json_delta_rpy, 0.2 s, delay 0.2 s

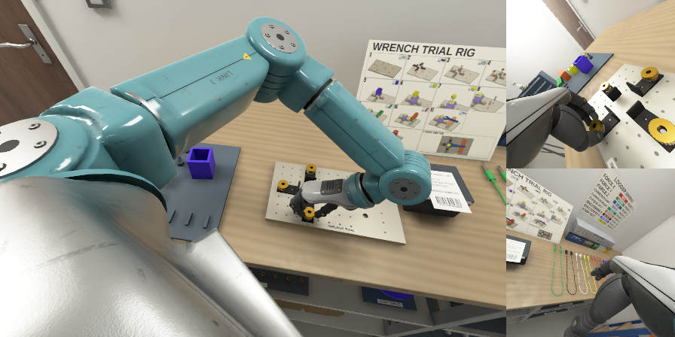R 537 -279 345, 1 1 -100, 100 0 1, 96, tips 15 -12 123, 21 106 124, 4 106 125. L 381 179 44, -3 4 -100, 55 -83 -5, 19, tips 16 -30 124, 25 -64 125, 7 -64 125. Base. Head 50 50. Camera 105 59 518, 42 49 -76, 76 -65 0

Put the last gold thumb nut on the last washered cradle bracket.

{"left": {"position": {"x": -0.1, "y": 0.3, "z": 1.8}, "rotation": {"roll": 0.0, "pitch": 0.0, "yaw": 2.5}, "grip": 0.24, "thumb": {"thumb_x": -0.5, "thumb_y": 2.2, "thumb_z": 0.1}, "index": {"index_x": 0.1, "index_y": -2.5, "index_z": 0.3}, "middle": {"middle_x": 0.0, "middle_y": -1.3, "middle_z": 0.0}}}
